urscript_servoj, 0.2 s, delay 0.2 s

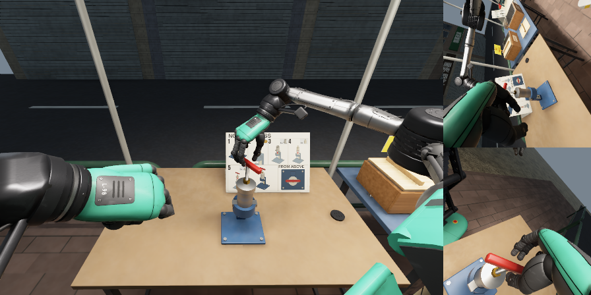R joints 91 69 -90 76 127 -84 -81, 465 -367 355, 0 0 -100, 7 100 0, 29, tips 15 25 125, 24 69 126, 6 69 126, -10 40 66, -21 39 59. L joints 63 32 -52 133 72 -77 -27, 325 -49 434, 48 -14 -86, 27 96 -1, 11, tips 15 -28 124, 15 -65 125, 6 -43 74, -10 -40 66, -21 -39 60. Torso joints 438. Base. Head -30 31. Camera 80 -45 700, 74 -43 -52, -50 -86 0
servoj([1.5924, 1.2086, -1.5776, 1.3321, 2.2129, -1.4608, -1.4103]) # right
rq_move(178) # right
set_thumb([0.015, 0.025, 0.125]) # right
set_index([0.024, 0.069, 0.126]) # right
set_middle([0.006, 0.069, 0.126]) # right
set_ring([-0.010, 0.040, 0.066]) # right
set_little([-0.021, 0.039, 0.059]) # right
servoj([1.0942, 0.5620, -0.9116, 2.3135, 1.2579, -1.3394, -0.4627]) # left
rq_move(226) # left
set_thumb([0.015, -0.028, 0.124]) # left
set_index([0.015, -0.065, 0.125]) # left
set_middle([0.006, -0.043, 0.074]) # left
set_ring([-0.010, -0.040, 0.066]) # left
set_little([-0.021, -0.039, 0.060]) # left
set_torso([0.438])
set_base([0.000, 0.000, 0.0000])
set_head([-0.5264, 0.5456])

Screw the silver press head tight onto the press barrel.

servoj([1.5623, 1.3395, -1.5735, 1.5190, 2.1288, -1.2186, -1.0878]) # right
set_middle([0.006, 0.068, 0.126]) # right
set_little([-0.021, 0.039, 0.060]) # right
servoj([1.0948, 0.5611, -0.9119, 2.3159, 1.2571, -1.3404, -0.4597]) # left
rq_move(225) # left
set_middle([0.007, -0.043, 0.073]) # left
set_ring([-0.010, -0.040, 0.065]) # left
set_base([0.000, 0.000, 0.0001])
